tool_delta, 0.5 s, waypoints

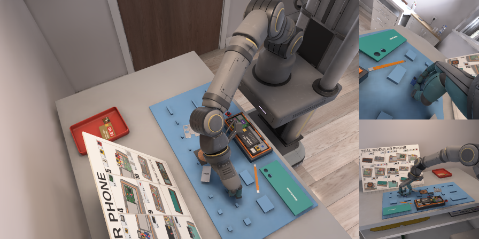R 110 662 248, 12 99 4, 32 0 -95, 0, tips 15 30 91, 15 47 92, 6 36 54. Base. Camera 1490, -3 81 59, 100 4 0

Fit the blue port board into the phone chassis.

R503500475501500500500t501508496i501494497m500501499 B500500500
